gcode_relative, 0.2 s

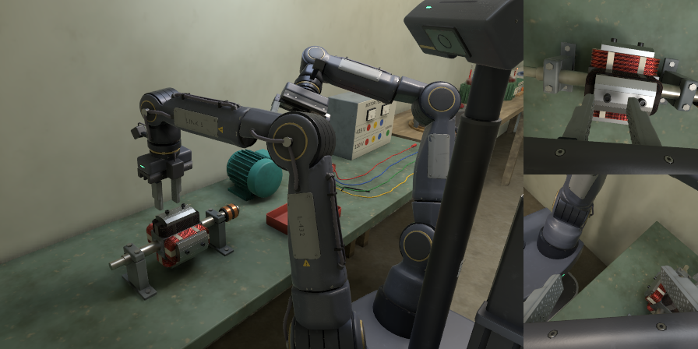R 348 -29 330, -36 71 -60, 66 65 37, 110. L 510 220 190, 10 0 -100, 7 -100 1, 36. Base. Camera -183 600 599, 65 -64 -41, -70 -71 1

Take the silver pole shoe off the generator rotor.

T2 G91 G1 X0.2 Y-3.9 Z1.7 A0.3 B-7.5 C-0.8 S68.6
